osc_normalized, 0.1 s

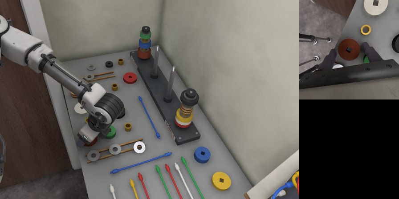R 545 43 828, -5 42 -91, 99 13 1, 76. Base. Camera 250 -369 1555, 57 36 -74, 61 -79 8

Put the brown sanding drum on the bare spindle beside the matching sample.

[0.000, 0.000, 0.000, 0.000, 0.000, 0.000, 0.07, 0.000, 0.000, 0.000]
